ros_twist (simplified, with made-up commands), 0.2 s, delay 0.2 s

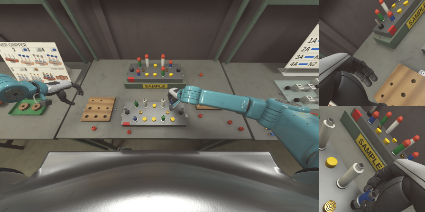R 441 -80 91, 0 0 -100, 94 34 0, 14, tips 15 33 124, 24 62 125, 6 62 124. L 402 420 192, 0 0 -100, -97 23 0, 45, tips 15 -16 124, 24 -77 125, 7 -77 125. Base. Head 0 60. Camera 97 0 636, 50 0 -87, 0 -100 0

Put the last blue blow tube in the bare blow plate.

right_twist: {linear: {x: -0.002, y: 0.001, z: -0.039}, angular: {x: 0.03, y: 0.00, z: 0.00}}
right_gripper: {position: 0.000}
right_thumb: {thumb_x: 0.000, thumb_y: 0.000, thumb_z: 0.000}
right_index: {index_x: 0.000, index_y: 0.000, index_z: 0.000}
right_middle: {middle_x: 0.000, middle_y: 0.000, middle_z: 0.000}
left_twist: {linear: {x: 0.000, y: 0.000, z: 0.000}, angular: {x: 0.00, y: 0.00, z: 0.00}}
left_gripper: {position: 0.045}
left_thumb: {thumb_x: 0.000, thumb_y: 0.000, thumb_z: 0.000}
left_index: {index_x: 0.000, index_y: 0.000, index_z: 0.000}
left_middle: {middle_x: 0.000, middle_y: 0.000, middle_z: 0.000}
cmd_vel: {linear: {x: 0.000, y: 0.000}, angular: {z: 0.00}}
head: {pan: 0.00, tilt: 0.00}
